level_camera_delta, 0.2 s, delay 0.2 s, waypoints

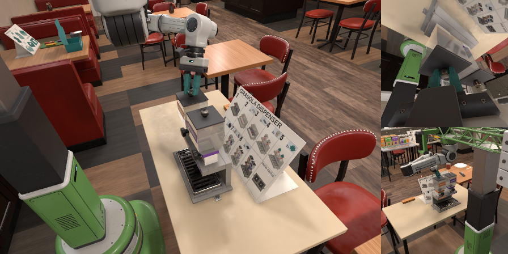R -35 422 724, -18 91 -38, 90 0 -43, 25. Base. Camera 1549, -6 63 77, 100 9 0

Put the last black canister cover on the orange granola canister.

R500500500499500500518 B500500500
